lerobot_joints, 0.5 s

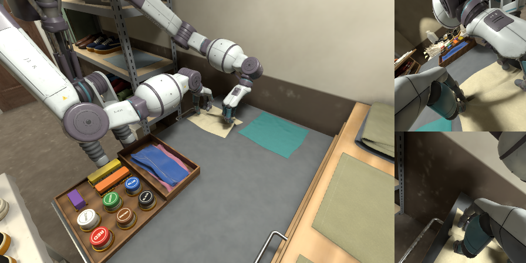R joints 42 2 -80 88 32 -57 2, 379 357 29, 0 -1 -100, 21 98 -1, 37, tips 21 29 153, 30 87 155, 5 87 155. L joints 30 45 -31 83 87 -81 -90, 552 324 48, 1 -1 -100, 20 98 -1, 0, tips 23 -47 152, 31 -65 154, 7 -62 153. Torso joints 561. Base. Camera 804 -412 606, -39 66 -64, 87 50 -2
{"right_j1.pos": 41.7, "right_j2.pos": 1.6, "right_j3.pos": -79.8, "right_j4.pos": 88.3, "right_j5.pos": 31.6, "right_j6.pos": -56.6, "right_j7.pos": 2.0, "right_grip.pos": 31, "right_thumb_x.pos": 21.2, "right_thumb_y.pos": 29.5, "right_thumb_z.pos": 153.1, "right_index_x.pos": 29.5, "right_index_y.pos": 87.1, "right_index_z.pos": 154.8, "right_middle_x.pos": 5.2, "right_middle_y.pos": 86.6, "right_middle_z.pos": 154.7, "left_j1.pos": 29.9, "left_j2.pos": 44.7, "left_j3.pos": -31.5, "left_j4.pos": 83.2, "left_j5.pos": 86.8, "left_j6.pos": -81.2, "left_j7.pos": -90.4, "left_grip.pos": 0, "left_thumb_x.pos": 22.7, "left_thumb_y.pos": -46.6, "left_thumb_z.pos": 152.2, "left_index_x.pos": 31.2, "left_index_y.pos": -65.3, "left_index_z.pos": 154.4, "left_middle_x.pos": 6.7, "left_middle_y.pos": -61.6, "left_middle_z.pos": 152.6, "t1.pos": 561.4, "forward.pos": 0.0, "left.pos": 0.0, "turn_left.pos": 0.0}

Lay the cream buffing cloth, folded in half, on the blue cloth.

{"right_j1.pos": 41.3, "right_j2.pos": 1.5, "right_j3.pos": -80.0, "right_j4.pos": 87.7, "right_j5.pos": 31.4, "right_j6.pos": -55.9, "right_j7.pos": 1.7, "right_grip.pos": 31, "right_thumb_x.pos": 21.4, "right_thumb_y.pos": 29.6, "right_thumb_z.pos": 153.2, "right_index_x.pos": 29.5, "right_index_y.pos": 87.0, "right_index_z.pos": 154.8, "right_middle_x.pos": 5.3, "right_middle_y.pos": 86.1, "right_middle_z.pos": 154.7, "left_j1.pos": 29.9, "left_j2.pos": 44.7, "left_j3.pos": -31.5, "left_j4.pos": 83.1, "left_j5.pos": 86.8, "left_j6.pos": -81.2, "left_j7.pos": -90.4, "left_grip.pos": 0, "left_thumb_x.pos": 23.8, "left_thumb_y.pos": -64.9, "left_thumb_z.pos": 145.2, "left_index_x.pos": 29.4, "left_index_y.pos": -50.5, "left_index_z.pos": 148.2, "left_middle_x.pos": 6.8, "left_middle_y.pos": -58.4, "left_middle_z.pos": 151.0, "t1.pos": 561.5, "forward.pos": 0.0, "left.pos": 0.0, "turn_left.pos": 0.0}
